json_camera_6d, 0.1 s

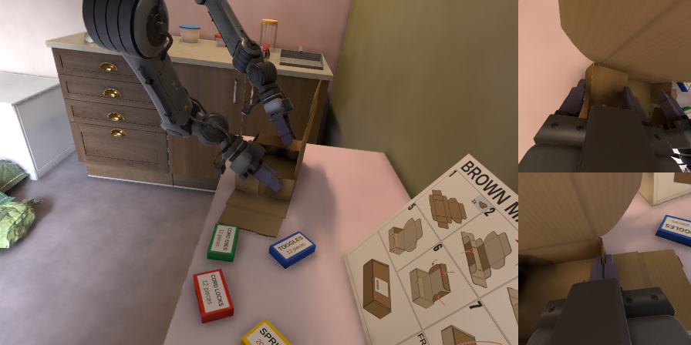R 45 28 779, 76 63 17, -22 50 -84, 6. L 92 -102 936, 40 91 9, -26 20 -95, 66. Base. Camera 474, 10 -85 -52
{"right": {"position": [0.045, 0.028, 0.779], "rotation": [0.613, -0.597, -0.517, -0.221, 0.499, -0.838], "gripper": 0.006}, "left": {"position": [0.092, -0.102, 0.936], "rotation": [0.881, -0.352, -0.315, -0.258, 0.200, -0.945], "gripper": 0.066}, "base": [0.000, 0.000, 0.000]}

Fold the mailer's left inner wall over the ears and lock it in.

{"right": {"position": [0.045, 0.033, 0.783], "rotation": [0.613, -0.602, -0.511, -0.209, 0.500, -0.840], "gripper": 0.000}, "left": {"position": [0.090, -0.087, 0.945], "rotation": [0.872, -0.335, -0.356, -0.237, 0.346, -0.908], "gripper": 0.048}, "base": [0.000, 0.000, 0.000]}
